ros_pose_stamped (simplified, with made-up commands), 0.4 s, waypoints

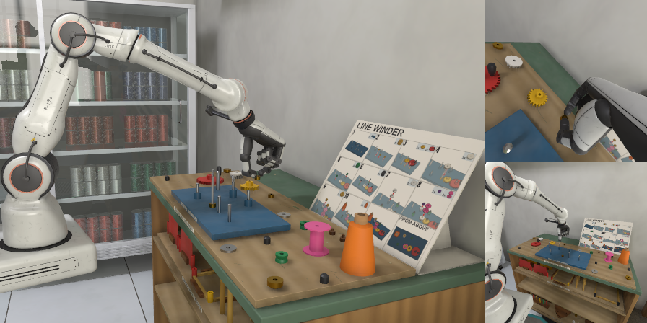R 676 -125 76, 1 0 -100, 99 10 1, 2, tips 25 48 155, 26 79 157, 10 62 92, -14 58 82, -30 58 75. Base. Camera -91 -1173 389, 55 81 -20, 83 -55 2
pose: {position: {x: 0.6761, y: -0.1248, z: 0.0764}, orientation: {x: 0.670, y: 0.742, z: 0.003, w: 0.002}}
gripper: {position: 0.0016}
thumb: {thumb_x: 0.0248, thumb_y: 0.0477, thumb_z: 0.1551}
index: {index_x: 0.0258, index_y: 0.0795, index_z: 0.1571}
middle: {middle_x: 0.0096, middle_y: 0.0617, middle_z: 0.0925}
ring: {ring_x: -0.0141, ring_y: 0.0577, ring_z: 0.0822}
little: {little_x: -0.0304, little_y: 0.0579, little_z: 0.0746}
base: {forward: 0.0000, left: 0.0000, turn_left: 0.000}

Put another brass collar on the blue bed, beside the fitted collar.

pose: {position: {x: 0.5953, y: -0.1727, z: 0.1218}, orientation: {x: 0.669, y: 0.743, z: 0.000, w: -0.002}}
gripper: {position: 0.0000}
thumb: {thumb_x: 0.0254, thumb_y: 0.0546, thumb_z: 0.1522}
index: {index_x: 0.0268, index_y: 0.0735, index_z: 0.1541}
middle: {middle_x: 0.0096, middle_y: 0.0641, middle_z: 0.0892}
ring: {ring_x: -0.0143, ring_y: 0.0600, ring_z: 0.0802}
little: {little_x: -0.0306, little_y: 0.0593, little_z: 0.0717}
base: {forward: -0.0001, left: 0.0001, turn_left: 0.000}
